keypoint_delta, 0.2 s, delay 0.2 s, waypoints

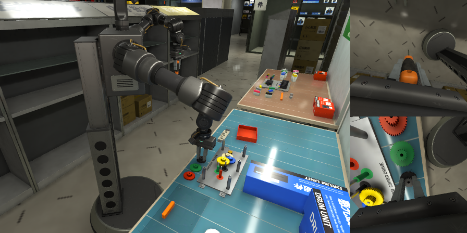R 139 637 828, 0 100 0, -86 0 51, 21. L 19 370 1524, 0 100 0, -53 0 -85, 33. Base. Camera 661, 1 45 89, 100 -2 0

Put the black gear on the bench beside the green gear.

R499504500517500491487500509 L500499501516501525482501472 B500500501
